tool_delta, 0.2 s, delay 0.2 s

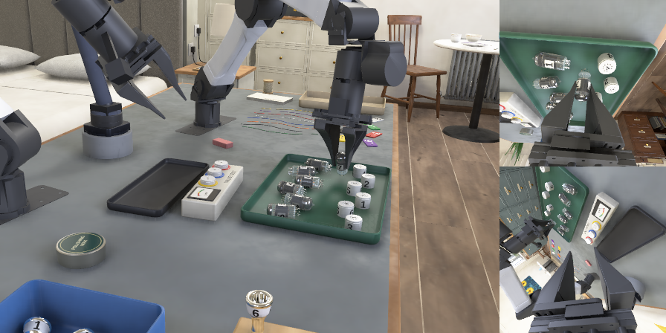R -108 169 717, 55 75 36, -72 65 -24, 38. L 184 304 883, -10 97 -21, 90 0 -44, 21. Camera 344, 1 34 94, 100 -4 0

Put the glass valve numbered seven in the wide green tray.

R500500500500500500500 L494500512499501500490
